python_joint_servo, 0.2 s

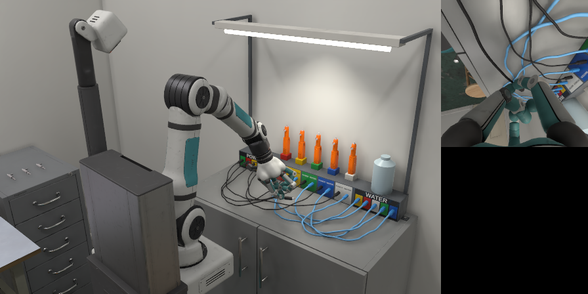R joints -11 5 124 -31 45 86, 517 0 90, 23 -32 -92, 55 -74 40, 39, tips 0 28 100, 7 -1 142, 16 22 108, -16 22 108, -6 -1 142. Torso joints 528. Base. Camera -586 -856 875, 63 67 -39, 72 -70 -3
arm.servo_j([-0.200, 0.082, 2.171, -0.538, 0.786, 1.499])
arm.gripper.move(0.039)
arm.move_thumb(0.000, 0.028, 0.100)
arm.move_index(0.007, -0.001, 0.142)
arm.move_middle(0.016, 0.022, 0.108)
arm.move_ring(-0.016, 0.022, 0.108)
arm.move_little(-0.006, -0.001, 0.142)
torso.move(0.528)
base.move(0.000, 0.000, 0.000)

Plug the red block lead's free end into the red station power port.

arm.servo_j([-0.177, 0.111, 2.104, -0.486, 0.741, 1.269])
arm.move_index(-0.004, -0.001, 0.135)
arm.move_middle(0.016, 0.022, 0.109)
arm.move_little(0.005, -0.001, 0.135)
